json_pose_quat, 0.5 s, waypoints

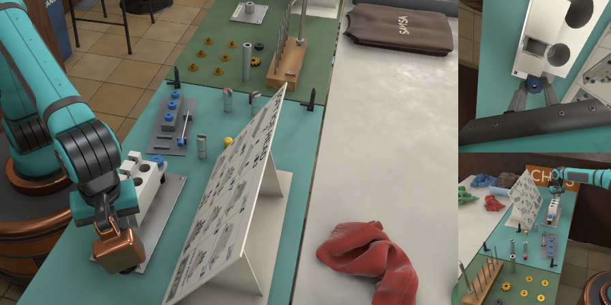R 678 -387 881, 0 0 -100, 78 62 0, 31. Camera 1051 -753 1572, -25 67 -70, 93 36 0
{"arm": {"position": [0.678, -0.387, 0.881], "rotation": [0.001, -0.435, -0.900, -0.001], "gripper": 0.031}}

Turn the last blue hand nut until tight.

{"arm": {"rotation": [0.001, -0.874, -0.486, -0.001], "gripper": 0.024}}
